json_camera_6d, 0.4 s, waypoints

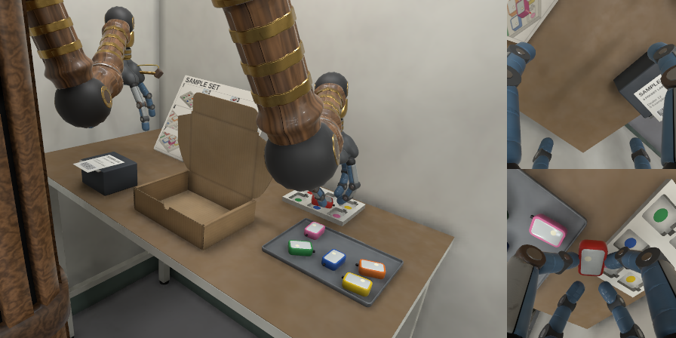R 207 72 1023, 7 93 35, 72 -29 63, 45, tips 0 -36 178, 36 3 178, 0 29 175, -28 0 176. L -409 -163 1212, -9 92 38, 78 30 -54, 195, tips 0 110 179, 110 0 179, 0 -110 179, -110 0 179. Base. Camera 1319, 9 -92 -38
{"right": {"position": [0.207, 0.072, 1.023], "rotation": [-0.689, -0.207, 0.694, 0.721, -0.290, 0.629], "gripper": 0.045, "thumb": [0.000, -0.036, 0.178], "index": [0.036, 0.003, 0.178], "middle": [0.000, 0.029, 0.175], "ring": [-0.028, 0.000, 0.176]}, "left": {"position": [-0.409, -0.163, 1.212], "rotation": [0.614, -0.250, 0.749, 0.784, 0.304, -0.541], "gripper": 0.195, "thumb": [0.000, 0.110, 0.179], "index": [0.110, 0.000, 0.179], "middle": [0.000, -0.110, 0.179], "ring": [-0.110, 0.000, 0.179]}, "base": [0.000, 0.000, 0.000]}

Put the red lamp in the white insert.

{"right": {"position": [0.200, 0.044, 1.091], "rotation": [-0.947, -0.084, 0.310, 0.314, -0.449, 0.837], "gripper": 0.030, "thumb": [0.000, -0.031, 0.176], "index": [0.029, -0.004, 0.175], "middle": [0.000, 0.029, 0.175], "ring": [-0.028, 0.000, 0.176]}, "left": {"position": [-0.409, -0.163, 1.211], "rotation": [0.614, -0.251, 0.748, 0.784, 0.304, -0.542], "gripper": 0.195, "thumb": [0.000, 0.110, 0.179], "index": [0.110, 0.000, 0.179], "middle": [0.000, -0.110, 0.179], "ring": [-0.110, 0.000, 0.179]}, "base": [0.000, 0.000, 0.000]}
